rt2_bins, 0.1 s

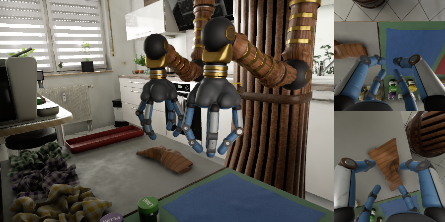R 575 2 863, 0 0 -100, -40 92 0, 99, tips 0 -64 179, 52 0 179, 0 55 179, -52 0 179. L 590 244 873, 11 0 -99, -70 71 -8, 36, tips 0 28 179, 28 0 179, 0 -28 179, -28 0 179. Base. Camera 1007 630 1100, -58 -79 -22, -80 60 -5

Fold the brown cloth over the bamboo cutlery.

0 128 126 127 128 128 122 155 128 131 128 125 128 128 128 125 128 131 128 128 127 125 127 129 130 128 209 128 128 128 128 128 128 128 128 128 128 128 128 128 128 128
